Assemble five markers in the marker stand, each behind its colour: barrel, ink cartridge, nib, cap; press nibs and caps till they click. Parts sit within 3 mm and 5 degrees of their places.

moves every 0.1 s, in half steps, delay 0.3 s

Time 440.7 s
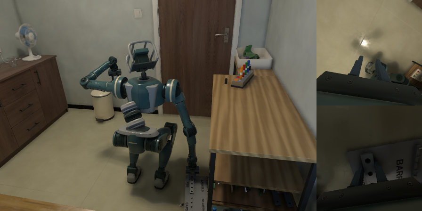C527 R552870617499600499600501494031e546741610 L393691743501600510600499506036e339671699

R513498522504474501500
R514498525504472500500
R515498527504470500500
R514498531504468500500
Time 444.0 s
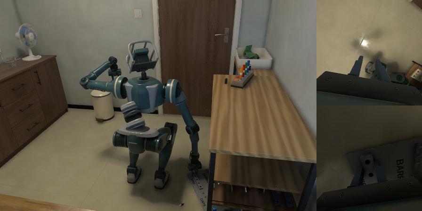C527 R558870629500600500598501520030e551741617 L393691743501600510600499506036e339671699

R473498498499540502500
R473498498499540502500
R473498498499540502500
R482500497499530502500
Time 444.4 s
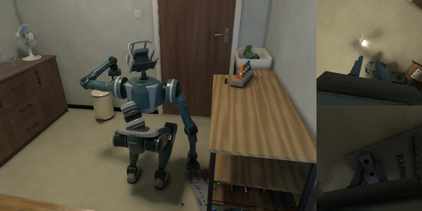C527 R554870629500600500600500501034e547742614 L393691743501600510600499506036e339671699

R490500498499520502500
hold
hold
hold
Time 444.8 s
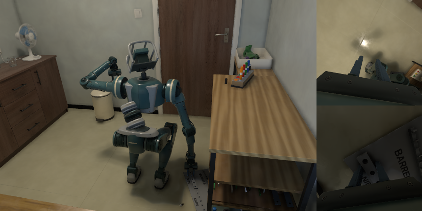C527 R551870629500600500599500489037e544742613 L393691743501600510600499506036e339671699

R496500499499510502515
hold
hold
hold
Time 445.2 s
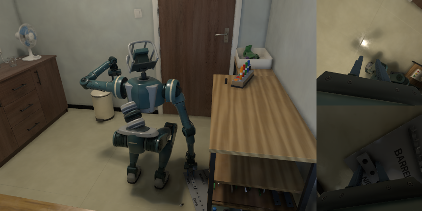C527 R550870629499600500599501487037e544742612 L393691743501600510600499506036e339671699

hold
hold
R498474499500502500500
R501450498498506499482
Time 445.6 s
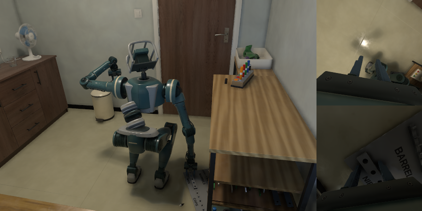C527 R550870629499600500599501483052e544742612 L393691743501600510600499506036e339671699

R507452492496520500500
R508468490493536502500
R508482486490544503500
R506490485490546503500
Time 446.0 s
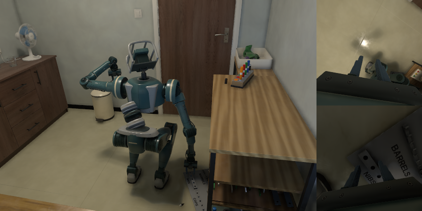C527 R550863629499600499598501479046e544739605 L393691743501600510600499506036e339671699

R508494486490546505500
R508494486492546505500
R507494488492546505500
R506492485492546505500
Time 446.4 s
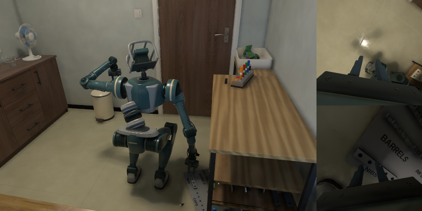C527 R551860626495600493586500449034e544737601 L393691743501600510600499506036e339671699

R504494489493542506500
R502496490495536507500
R501498496496522505500
R503498499
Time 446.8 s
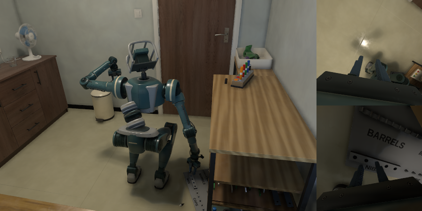C527 R553858623488599489563499423034e543737600 L393691743501600510600499506036e339671699

R500500500500500500500
R500500500
hold
B494501501
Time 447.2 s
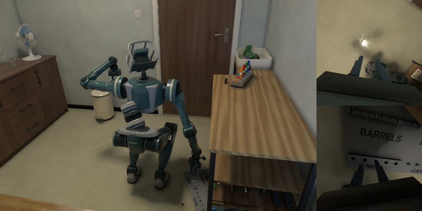C527 R553858622484598489552499415034e543737601 L393691743501600510600499506036e339671699

B484502502
B472503502
B462504503
B453505505
B445506506
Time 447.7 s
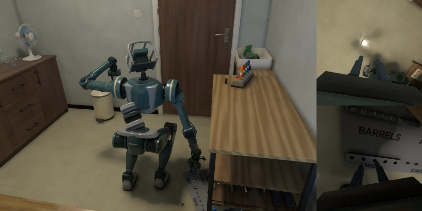C527 R552858620484598489553499415034e542737598 L392691740500600509600499507036e337671696

B439507506
B436507506
B434507506
B435507506
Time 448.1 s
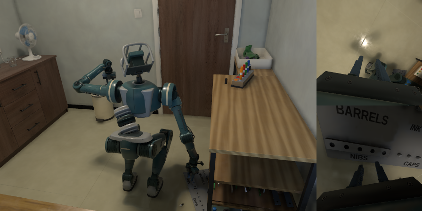C527 R544858600484598489554499416034e533737575 L382691718500600509600499508036e327671669

B437507506
B441506506
B447505505
B455505505
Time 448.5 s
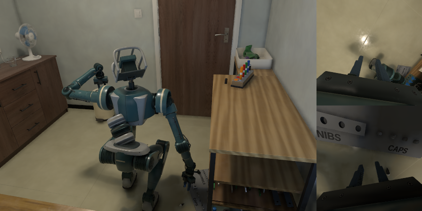C527 R535858578484598489556499417034e526737556 L371691693500600510600499510036e318671647

B465504504
B475503503
B486501501
hold
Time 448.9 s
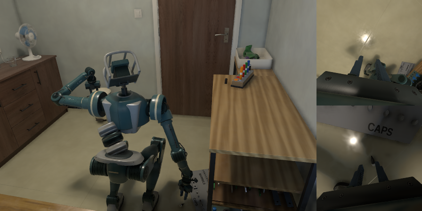C527 R527858557485598489557499418034e518737535 L361691670500600510599499511036e309671623

hold
hold
hold
hold
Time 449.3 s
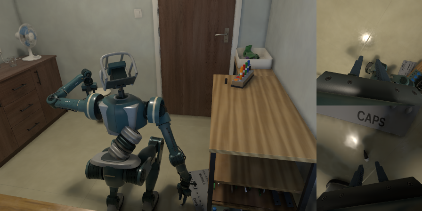C527 R525858551485598488557499418034e516737529 L358691663500600510599499512036e306671616

R500518509
R502536516500498500500
R502540516
R505536509
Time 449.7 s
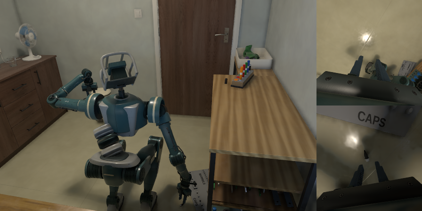C527 R525858551485598488557499418034e516737529 L359691663500600510599499512036e306671616

R500532504501500498500
R501526503
R500524500
R501522498
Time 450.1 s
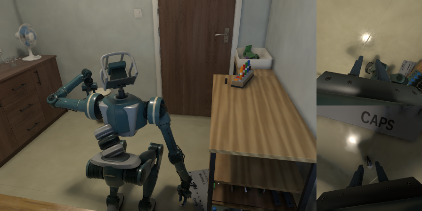C527 R526867554485598488558499419034e515742540 L359691663500600510599499512036e306671616

hold
R500504500
hold
hold
